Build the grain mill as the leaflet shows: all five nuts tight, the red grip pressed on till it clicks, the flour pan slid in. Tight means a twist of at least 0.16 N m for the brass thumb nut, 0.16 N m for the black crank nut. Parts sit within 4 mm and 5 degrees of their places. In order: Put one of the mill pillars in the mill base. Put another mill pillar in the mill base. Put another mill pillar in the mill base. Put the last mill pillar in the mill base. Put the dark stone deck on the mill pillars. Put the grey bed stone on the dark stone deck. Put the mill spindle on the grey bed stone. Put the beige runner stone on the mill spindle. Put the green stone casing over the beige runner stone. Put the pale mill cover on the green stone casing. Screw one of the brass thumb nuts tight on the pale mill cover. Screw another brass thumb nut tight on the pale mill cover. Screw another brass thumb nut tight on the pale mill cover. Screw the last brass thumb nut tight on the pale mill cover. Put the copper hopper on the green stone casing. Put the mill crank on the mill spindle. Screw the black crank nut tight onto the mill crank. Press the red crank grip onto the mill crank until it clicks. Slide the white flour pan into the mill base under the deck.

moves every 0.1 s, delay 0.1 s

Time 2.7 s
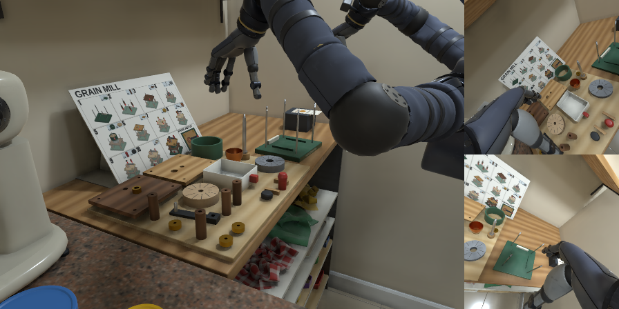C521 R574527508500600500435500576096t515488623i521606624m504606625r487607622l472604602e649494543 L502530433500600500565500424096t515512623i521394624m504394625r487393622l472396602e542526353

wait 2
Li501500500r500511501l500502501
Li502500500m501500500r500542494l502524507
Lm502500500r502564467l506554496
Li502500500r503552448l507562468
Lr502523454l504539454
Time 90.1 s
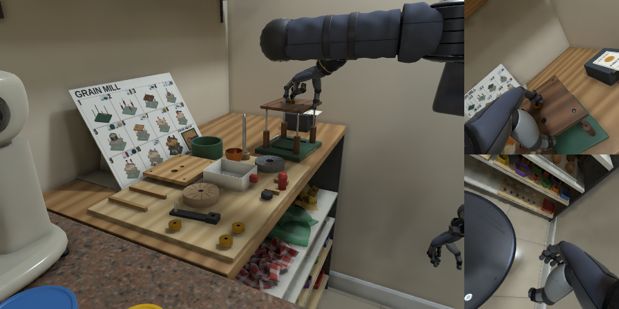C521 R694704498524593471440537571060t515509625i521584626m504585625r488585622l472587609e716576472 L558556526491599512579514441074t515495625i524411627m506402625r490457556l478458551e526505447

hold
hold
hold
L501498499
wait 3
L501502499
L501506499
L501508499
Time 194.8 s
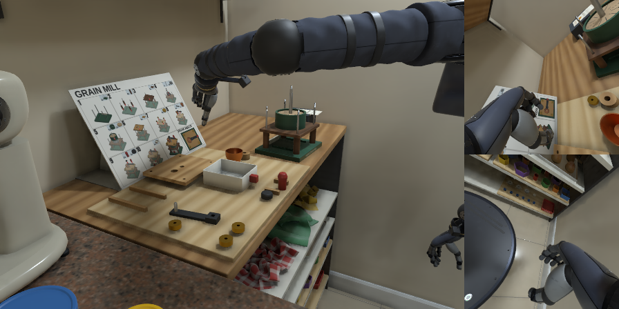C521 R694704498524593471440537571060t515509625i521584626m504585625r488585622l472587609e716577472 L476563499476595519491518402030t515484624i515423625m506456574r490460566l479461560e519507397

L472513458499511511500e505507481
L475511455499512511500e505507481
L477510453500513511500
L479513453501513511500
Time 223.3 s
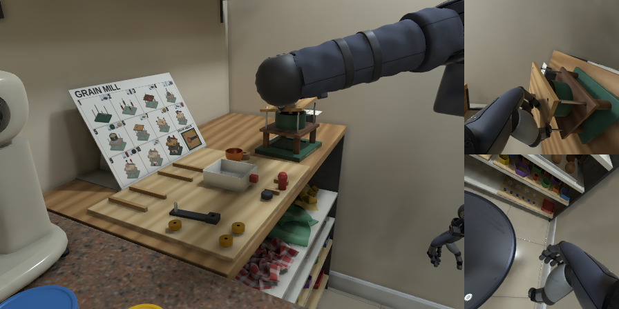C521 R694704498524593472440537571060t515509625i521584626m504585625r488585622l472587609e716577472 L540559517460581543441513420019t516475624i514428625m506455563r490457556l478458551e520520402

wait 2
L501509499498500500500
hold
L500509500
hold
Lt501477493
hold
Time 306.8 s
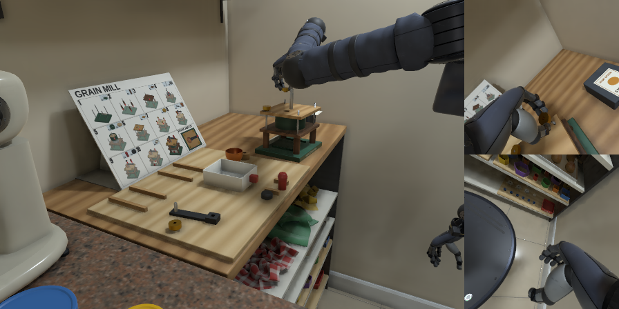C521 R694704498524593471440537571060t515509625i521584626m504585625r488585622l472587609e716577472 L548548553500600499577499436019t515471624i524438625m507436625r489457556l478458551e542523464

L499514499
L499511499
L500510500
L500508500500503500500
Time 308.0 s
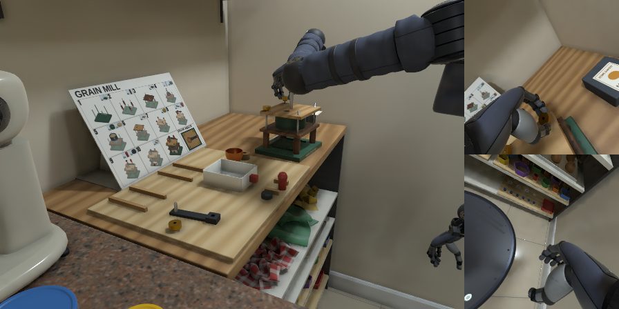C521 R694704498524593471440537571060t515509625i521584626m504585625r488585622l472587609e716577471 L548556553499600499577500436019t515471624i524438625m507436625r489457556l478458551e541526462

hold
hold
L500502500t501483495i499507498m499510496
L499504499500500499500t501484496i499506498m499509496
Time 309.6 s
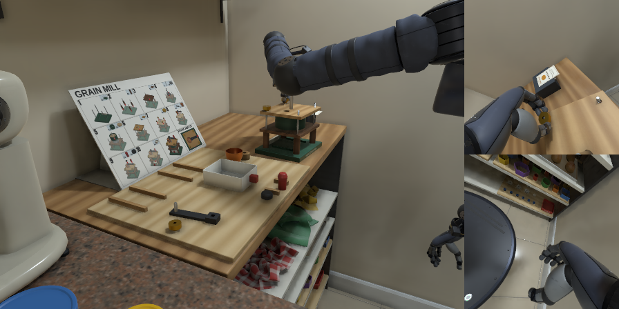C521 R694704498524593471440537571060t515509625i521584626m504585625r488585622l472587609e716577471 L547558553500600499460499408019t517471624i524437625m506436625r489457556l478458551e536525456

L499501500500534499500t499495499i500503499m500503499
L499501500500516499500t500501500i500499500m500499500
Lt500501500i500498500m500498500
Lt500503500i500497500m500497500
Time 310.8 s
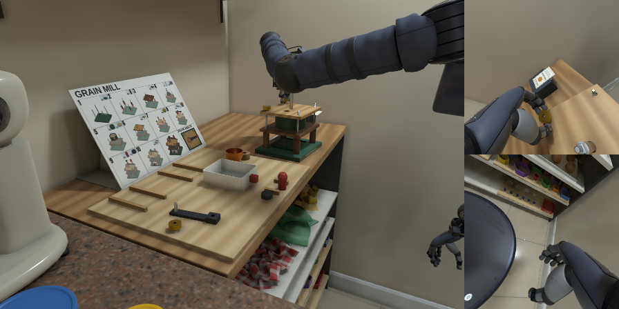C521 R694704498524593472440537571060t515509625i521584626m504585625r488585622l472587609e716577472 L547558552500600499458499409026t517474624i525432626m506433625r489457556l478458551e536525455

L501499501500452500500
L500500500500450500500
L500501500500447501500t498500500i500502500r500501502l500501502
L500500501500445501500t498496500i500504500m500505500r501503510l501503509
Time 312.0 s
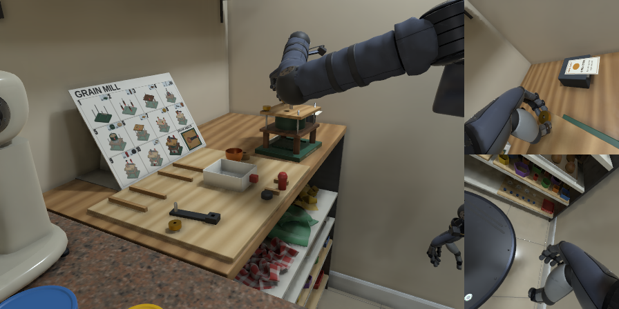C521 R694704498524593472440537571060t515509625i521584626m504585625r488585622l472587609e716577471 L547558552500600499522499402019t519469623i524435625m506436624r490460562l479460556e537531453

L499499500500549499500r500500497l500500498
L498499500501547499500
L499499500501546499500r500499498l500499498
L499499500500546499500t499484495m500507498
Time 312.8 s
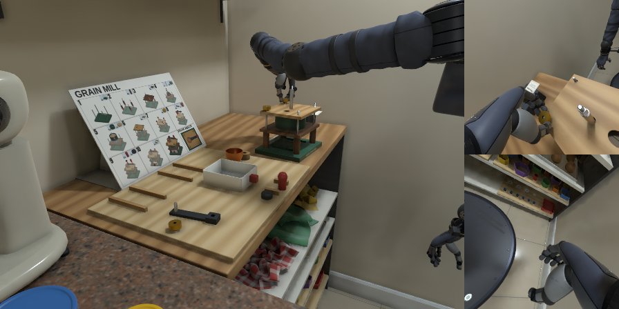C521 R694704498524593471440537571060t515509625i521584626m504585625r488585622l472587609e716577471 L547558553500600500417500444020t518470624i524435625m505436624r491459558l478460552e543518466

hold
hold
L500500500499486500500
L500500500499467500500e478513470
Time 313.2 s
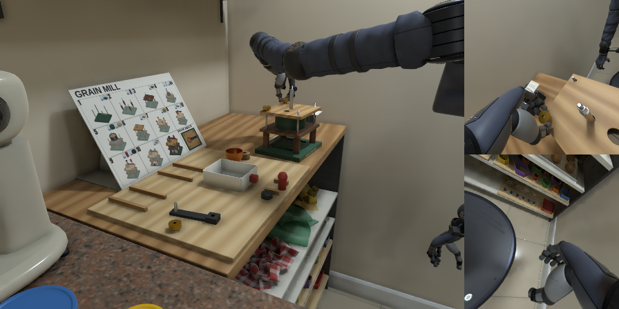C521 R694704498524593471440537571060t515509625i521584626m504585625r488585622l472587609e716577472 L547558553500600500417500445023t517471624i524432625m505434624r491460559l478460553e543518467

L500500498500457500500m500501500
L501499498501455500500
L501500500501454500500e493518481
L501500501500451500500m500502499e508531494
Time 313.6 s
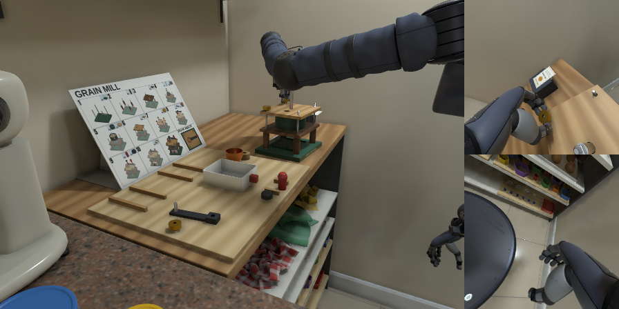C521 R694704498524593472440537571060t515509625i521584626m504585625r488585622l472587609e716577472 L547558552500600499459499409024t517472624i524432625m505434625r491460559l478460553e534523454

L500500501500448499500i500501500
L500500500500446500500
L500500500500445501500t498502500i500502500m501499501r500500506l501501506
L501500501500445501500t499498500m501498501r499499507
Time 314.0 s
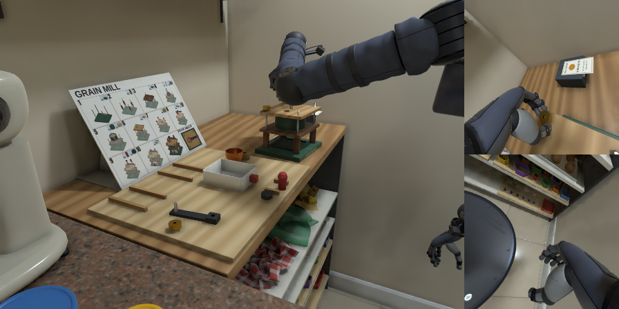C521 R694704498524593471440537571060t515509625i521584626m504585625r488585622l472587609e716577471 L547558552501600499534499406024t517473624i524433625m505435624r491460559l478460553e538532454

L501500501499447500500t499489498i499506499m501502500r499499504l500500504e525495531
L501500501499481500500t501480495i499509498m500507498r500499498l500499499
L500499501499525501500t502478493i499509497m500509497
L498500499499549500500t505478493i499510497m499509497l501499497
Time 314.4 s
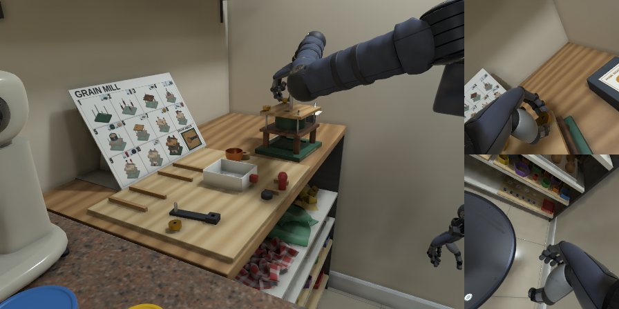C521 R694704498524593471440537571060t515509625i521584626m504585625r488585622l472587609e716577471 L548558553501600500581500442020t513471624i524436625m506436624r490460564l479461558e545531463

L498500499500555500500i498511497r500500497
L499500500500554500500t503479493l501499498
L500500501500551500500i498512496r500500497l500500498e487487490
L500500500500549499500t500481494m500506498r500499497l500500498e490480499
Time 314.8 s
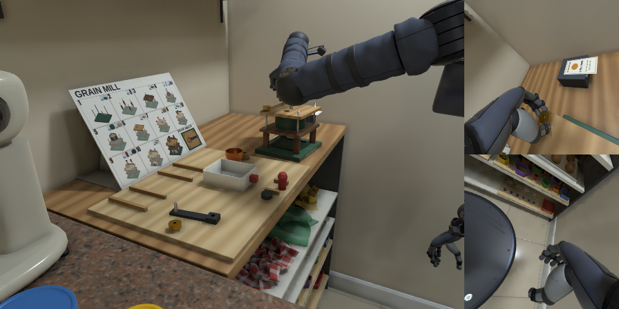C521 R694704498524593472440537571060t515509625i521584626m504585625r488585622l472587609e716577471 L547558552500600499520500402018t516470624i524435625m505438624r490459560l479460555e537531453

L500500500500548499500t501482494l500500498e496478507
L499500500500547499500t501483495i498511497m501506498l500499498
L499500500500546499500m501505498r499499499
L500500500500546499500t501485495i498510497
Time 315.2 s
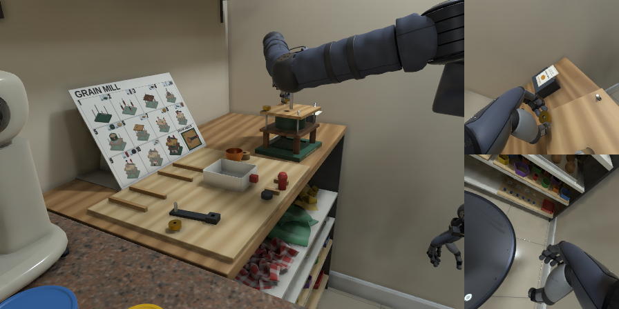C521 R694704498524593471440537571060t515509625i521584626m504585625r488585622l472587609e716577471 L547558553499600499458499409018t515470624i524435625m505437624r491459557l479460553e535523456

L500500499500533499500t500493498i500505499m500503499
L500500499500514500500t500501500i501500500m499500500r501501500l500501501
Lt500502500i500498500m499499500
Lt500502500i500497500m499498500
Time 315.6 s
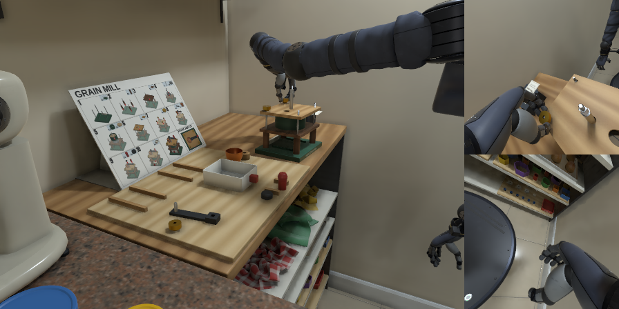C521 R694704498524593471440537571060t515509625i521584626m504585625r488585622l472587609e716577471 L547558553500600500417500445020t515471624i524435625m506437624r490458557l478459552e543518467

hold
Lm500499500
L500500500500486500500
L500500500500468500500i500501500e478514470
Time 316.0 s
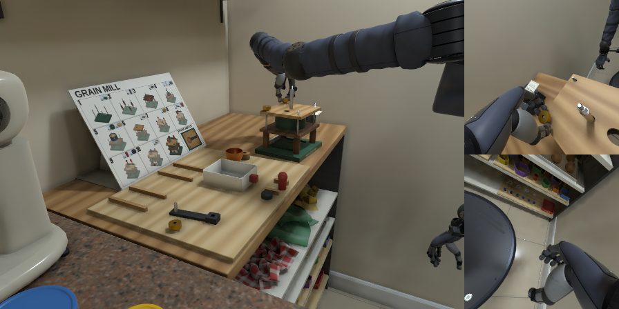C521 R694704498524593471440537571060t515509625i521584626m504585625r488585622l472587609e716577471 L547558553500600500417500445024t515472624i524432626m505434625r491459557l478460552e543518467

L500500499500457500500t500501500r500500501l501500501
L500499498500454499500
L501500499501454499500e493519481
L502500501500452500500m501500500r500500501e507530493
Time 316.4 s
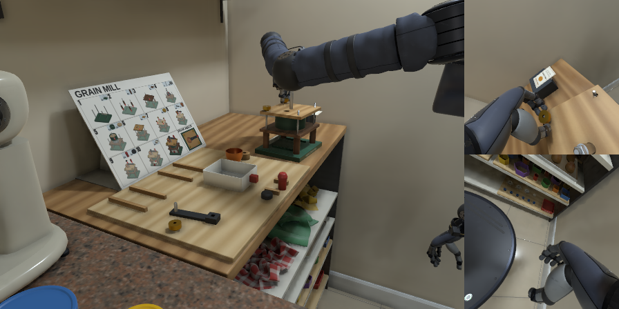C521 R694704498524593472440537571060t515509625i521584626m504585625r488585622l472587609e716577471 L547558552500600499460499408025t515473624i525432626m505434625r491459558l479460553e534523454

L500500501500449500500e513526503
L500499501500446500500r499500502l500500501
L500499500500445500500t500499501i499503500m500501501r499501508l500501506e515501520
L501500500499444501500t500496501i499505500m500503501
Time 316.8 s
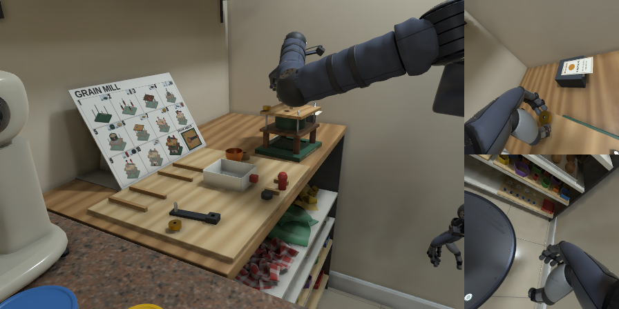C521 R694704498524593471440537571060t515509625i521584626m504585625r488585622l472587609e716577471 L547558552501600500533499406025t515474624i524432626m506434625r491459559l479460554e538533454

L501500501499447501500t500496500m500503500e525493532
L501500501499481501500t501495499i500502499m500502499r500499501
L500500501499525501500t503487496i499505498m500504498r500499498l500500498
L498501499499549500500t504483495i499506498m500506497r500500497
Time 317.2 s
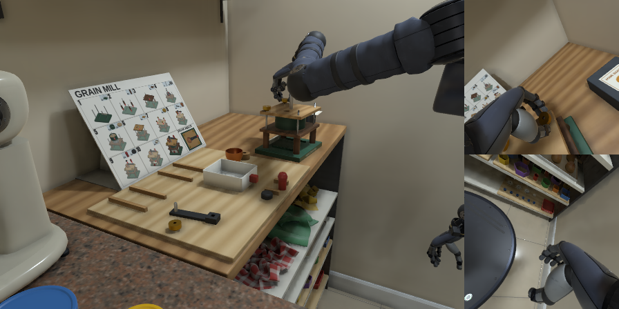C521 R694704498524593471440537571060t515509625i521584626m504585625r488585622l472587609e716577472 L547558553500600500581500442022t513473625i524436626m506436625r490460566l479461559e545531463

L498500498500555499500i499506498r500500497l501500497
L498500499500554499500t500482494i499508497m500507497r500500497l501499497
L499500500500551500500i499510497r500500497e487488490
L500500500500548500500t498482494i499512497m500508497r500500497l500500498e490481498
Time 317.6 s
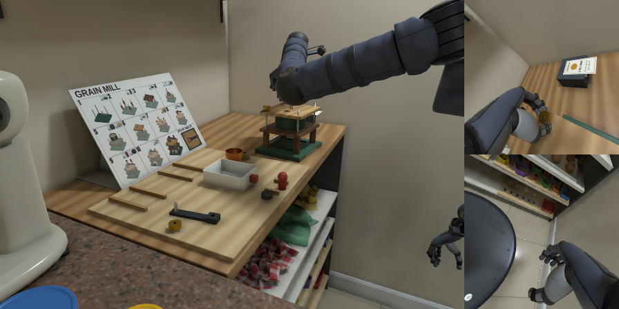C521 R694704498524593472440537571060t515509625i521584626m504585625r488585622l472587609e716577472 L547558552500600499519499402019t518470624i524435625m506437624r490460563l479461556e537531453

L499500500500547499500t498480494i498513497m500509497r500500497l500500498e496478507
L499499500500547498500t499480493l500500498
L499499500500546499500i498512496r500499497l500499498
L499500500500546499500t499484495i499511497m499508497l500499498
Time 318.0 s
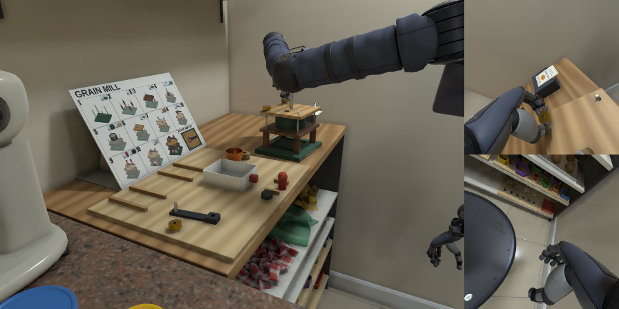C521 R694704498524593471440537571060t515509625i521584626m504585625r488585622l472587609e716577471 L547558553500600499451499413019t516470624i524435626m507436625r490460559l479460553e535523456

L500500500500533499500t499486495i499509497
L500499500500515499500t499487496m500507497r499499499l500499499
L500499499500504500500m500506498
hold
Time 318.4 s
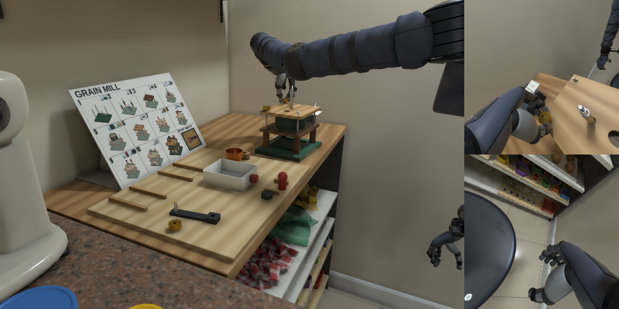C521 R694704498524593471440537571060t515509625i521584626m504585625r488585622l472587609e716577471 L547558553500600500417500444019t515471624i524436625m506437625r490459557l478459551e543518467

Lr500499499
Lt500488497i499508498
Lt500494499i499503499m500503499
Lt500501500i500499500m500499500r500501500
Lt500502500i500498500m500498500
Lt500503500i500497500m500497500
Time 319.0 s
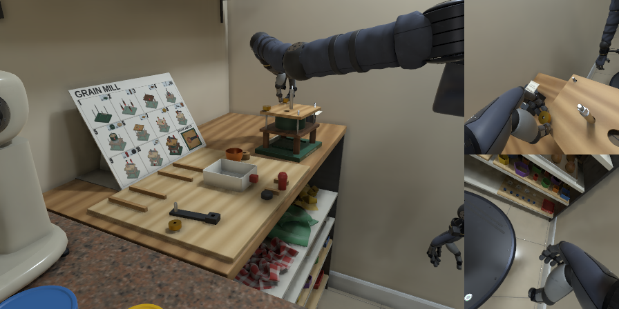C521 R694704498524593471440537571060t515509625i521584626m504585625r488585622l472587609e716577471 L547558553500600500417500445022t515472624i524434625m506435625r490458556l478458551e543518467

Lt500502500
L500500500i500499500
L500500500500486500500
L500500500500467500500r500500501e477514470
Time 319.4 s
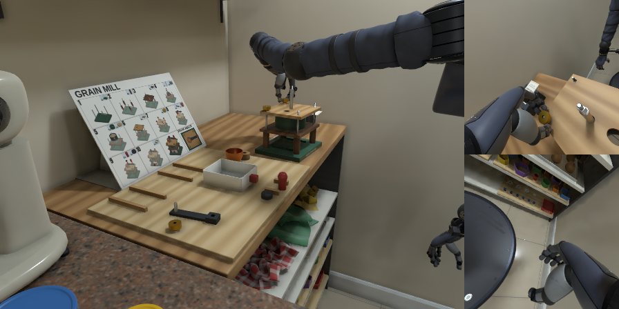C521 R694704498524593471440537571060t515509625i521584626m504585625r488585622l472587609e716577471 L547558553500600500418500443026t515474624i524432625m506433625r490459556l478458551e543518467

L499501499500457500500r500501504l500500503
L500500498500455500500l500501504
L502500499500454500500l500501503e493518481
L502500501500452500500i499501500r500500502l500501502e507530492
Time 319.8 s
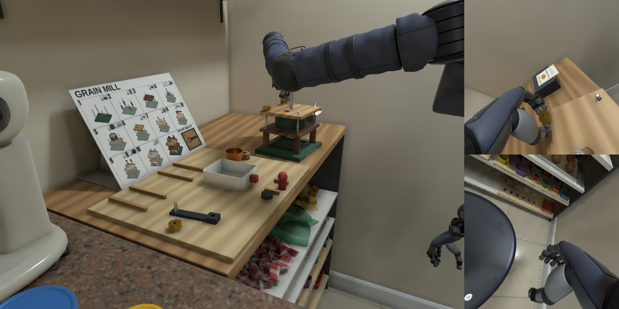C521 R694704498524593472440537571060t515509625i521584626m504585625r488585622l472587609e716577472 L547558552500600499468499405027t515474624i524431626m506433625r490460560l478459554e534523454

L500500501500448500500r500500502l500500502e513527502
L499499501500446500500
L500499500500445500500t500498500i500503500m500503500r500500505l501501504
L501500500500444500500i500502500m500501500r500500504e520496527
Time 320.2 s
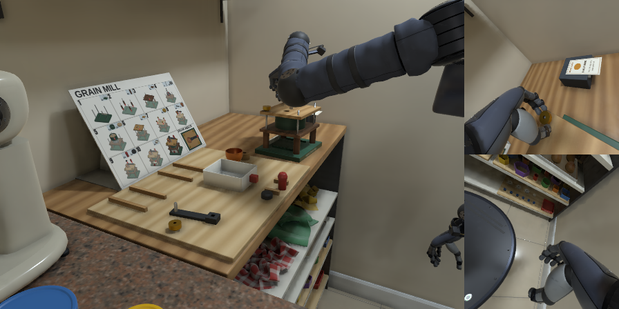C521 R694704498524593471440537571060t515509625i521584626m504585625r488585622l472587609e716577471 L547558552501600500543499410026t515474624i524432626m506433625r490460562l478459556e538532454

L501501501499447501500t501491498i500505499m500504499r500500501l501501501
L500500501499482501500t502483495i499508497m500507497r500500497l500500498
L501500501499525501500t504476493i499511497m500510496l501500497
L498500499499549500500t503478493i499509497r500500497
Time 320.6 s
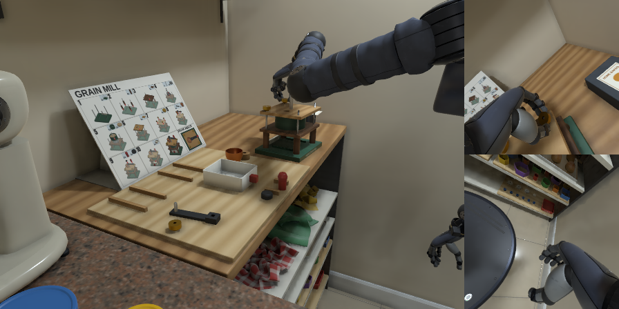C521 R694704498524593471440537571060t515509625i521584626m504585625r488585622l472587609e716577472 L548558553500600500577500437020t514472624i524437625m506436625r490460563l478460558e545532463

L497500499499555499500t502478493m500509497r500500497l501499498e477495474
L498500500500554500500l500500498
L499500500500551500500t500479493i498510497r500500497l500500498e488490489
L499500500500549499500m499509496r500499497l500500498e491482498
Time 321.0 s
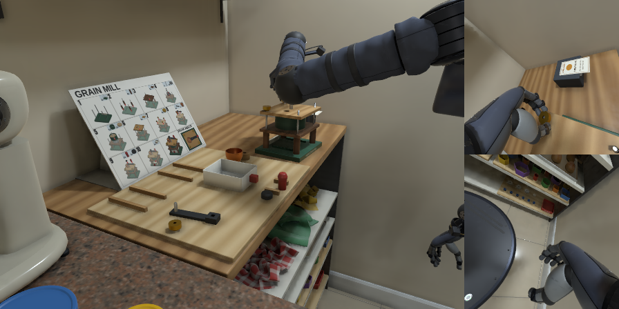C521 R694704498524593472440537571060t515509625i521584626m504585625r488585622l472587609e716577471 L547558552500600499519499402019t516471624i524436625m507436625r490460561l479460555e536531453

L499500500500548499500e496478507
L498500500500547499500t500480493i498509497r500499498l500499498
L499500500500546499500
L499500501500546499500t499483495i499509498m500508497
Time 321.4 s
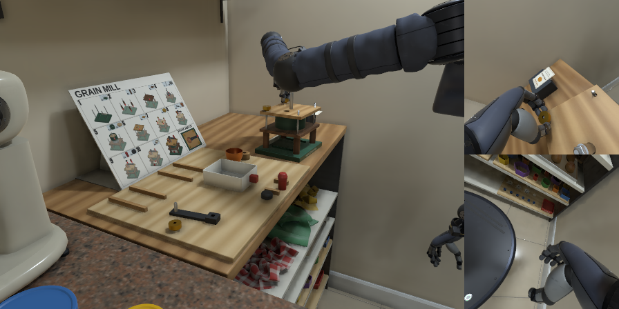C521 R694704498524593471440537571060t515509625i521584626m504585625r488585622l472587609e716577471 L547558552499600499451499413019t515470624i524436625m506436625r490459558l479460553e535523456

L499500500501534499500t500492498i500504499m500504499
L500500500501515499500t500501500i501500500m500499500r500500501l500501501
Lt500502500i500498500m500498500
Lm500498500
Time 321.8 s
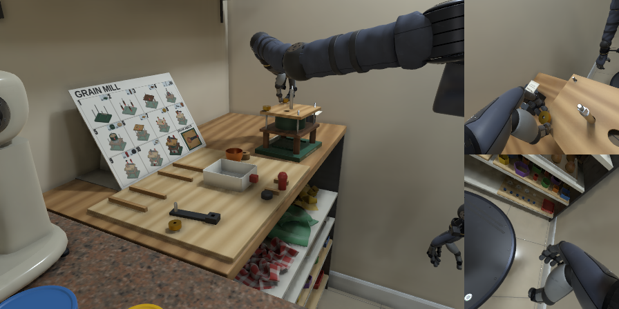C521 R694704498524593471440537571060t515509625i521584626m504585625r488585622l472587609e716577471 L547558553500600500417500445022t516472624i524435625m506435625r490459558l478460553e543518466

hold
hold
L500500500499486500500
L500500500499467500500e478513470
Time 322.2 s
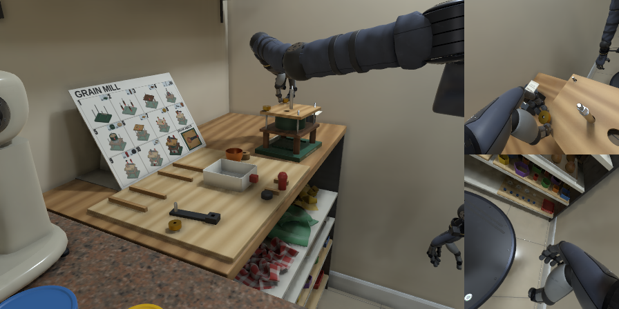C521 R694704498524593471440537571060t515509625i521584626m504585625r488585622l472587609e716577471 L547558553500600500417500445024t515472624i524433625m506433625r490459558l478460553e543518467

L499500499500457500500
L500499498501455500500
L501499499501454500500e494520481
L502500501500452500500i499502500e508531493
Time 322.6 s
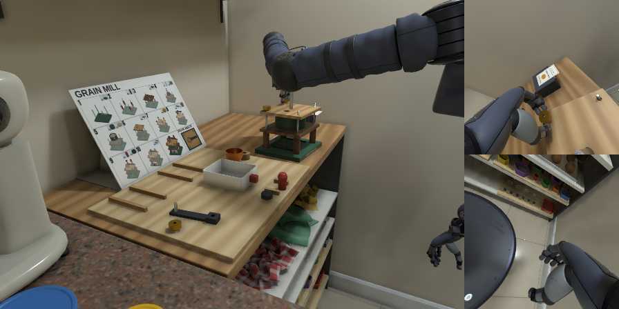C521 R694704498524593472440537571060t515509625i521584626m504585625r488585622l472587609e716577471 L547558552499600499468499405025t515473624i524432625m506433625r490459558l478460553e534523454

L500500501500448499500e513526502
L500500500500446500500
L500500500500445500500t500499500m501502500r500501507l501501506
L500500501499445500500t500498500i500502500m500501500r500501508e520496528
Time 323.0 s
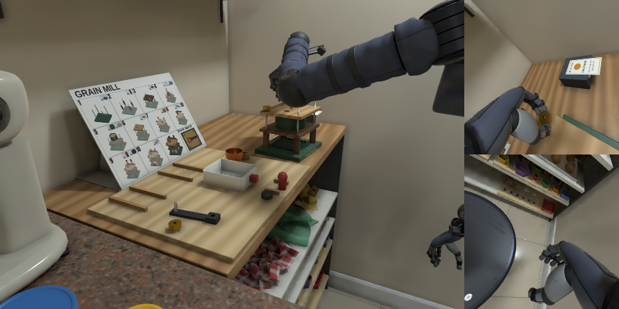C521 R694704498524593471440537571060t515509625i521584626m504585625r488585622l472587609e716577471 L547558552501600500543500410024t515473624i523434625m506433625r490459558l478460553e538533454

L501500501499447501500t501489497i500506498m500504498r500500505l501500504
L501499501499481501500t502480494i499510497m500508497r500499498l500499498
L500500501499525501500t503477493i499510497m500508497r500500497l501500497
L498500499499549500500i498510497m500508497r500500497l501500497e476498473
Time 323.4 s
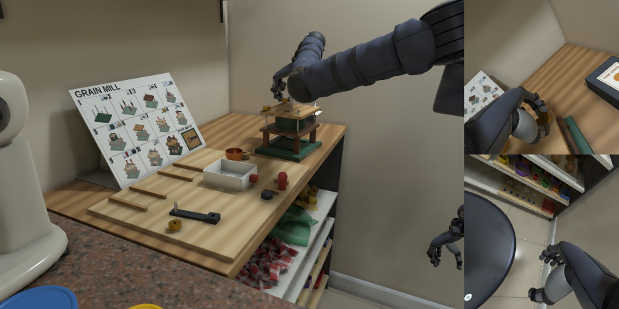C521 R694704498524593471440537571060t515509625i521584626m504585625r488585622l472587609e716577471 L547558553500600500577500437020t514471624i524436625m506436624r490459563l479460557e545532463

L498500499500555499500r500500497l501499498
L499500500500554500500t501480493l500500498
L499500500500551500500r499500497l500500498e488489490
L500500500500549499500e491482498
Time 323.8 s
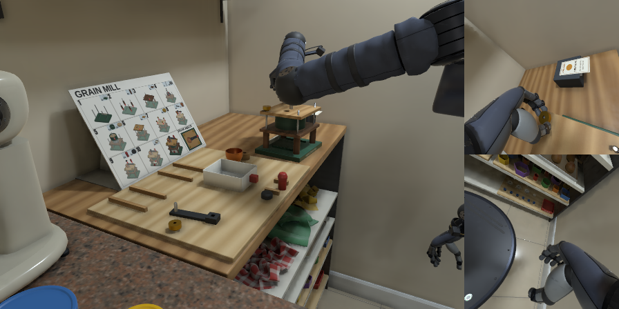C521 R694704498524593472440537571060t515509625i521584626m504585625r488585622l472587609e716577471 L547558552500600499519499402019t517470624i524435625m506437624r491460560l479460554e537531453

L499500500500547499500i498511497m500508497r500499497l500499498e496478507
L499500500500547499500
L499500500500547499500
L499500500500546499500t499484495m500508497l500499499
